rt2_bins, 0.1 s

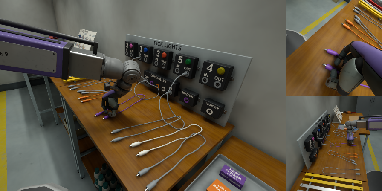R 481 -158 12, -20 -18 -96, -4 98 -18, 0, tips 18 34 103, 18 62 104, 6 36 86, -8 31 77, -18 32 70. Base. Camera 232 -633 390, 61 65 -46, 75 -66 6

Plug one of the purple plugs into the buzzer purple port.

0 128 129 124 128 128 128 250 128 128 128 128 128 128 128 128 128 128 128 128 128 128 128 128 128 128
